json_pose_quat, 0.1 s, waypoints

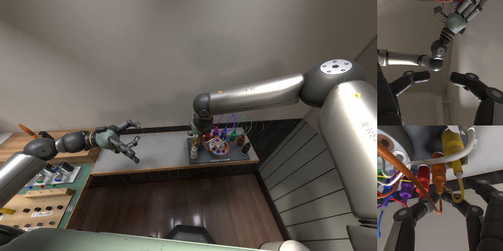R 600 -21 983, 51 -2 -86, 4 100 0, 3, tips 0 -11 145, 23 49 147, 0 10 146, -23 41 146. L 430 215 1145, 23 -97 5, 97 23 4, 30, tips 0 25 129, 23 -101 131, 0 -23 130, -23 -100 132. Base. Camera 134 9 1512, 69 6 -72, 8 -100 0
{"right": {"position": [0.600, -0.021, 0.983], "rotation": [0.263, 0.021, 0.964, -0.005], "gripper": 0.003, "thumb": [0.000, -0.011, 0.145], "index": [0.023, 0.049, 0.147], "middle": [0.000, 0.010, 0.146], "ring": [-0.023, 0.041, 0.146]}, "left": {"position": [0.430, 0.215, 1.145], "rotation": [0.576, 0.438, 0.534, -0.438], "gripper": 0.030, "thumb": [0.000, 0.025, 0.129], "index": [0.023, -0.101, 0.131], "middle": [0.000, -0.023, 0.130], "ring": [-0.023, -0.100, 0.132]}, "base": [0.000, 0.000, 0.000]}

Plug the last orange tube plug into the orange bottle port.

{"right": {"position": [0.600, -0.021, 0.981], "rotation": [0.270, 0.021, 0.963, -0.004], "gripper": 0.000, "thumb": [0.000, -0.009, 0.145], "middle": [0.000, 0.002, 0.145]}, "left": {"position": [0.431, 0.215, 1.144], "rotation": [0.576, 0.438, 0.536, -0.434], "index": [0.023, -0.103, 0.129], "ring": [-0.023, -0.104, 0.128]}, "base": [0.000, 0.001, 0.000]}
